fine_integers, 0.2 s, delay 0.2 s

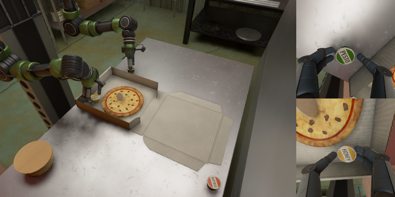R 403 -79 37, 0 0 -100, 2 -100 0, 44, tips 0 -31 145, 12 30 146, -12 31 147. L 430 207 29, 0 0 -100, 51 -86 0, 57, tips 0 37 145, 12 -36 146, -12 -37 146. Base. Camera 939 -547 710, -32 61 -72, 88 47 0
40253,-7930,3679,31392,238,12,4402,0,-3061,14512,1152,2998,14636,-1151,3105,14657,43013,20669,2941,-30270,-8305,54,5666,0,3710,14511,1151,-3631,14625,-1152,-3700,14643,0,0,0

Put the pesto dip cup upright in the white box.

40237,-7988,8139,31385,248,6,5762,0,-3768,14510,1151,3707,14634,-1152,3716,14656,42973,20728,2280,-30280,-8299,19,4279,0,3079,14512,1152,-2860,14629,-1152,-2924,14646,-4,0,0
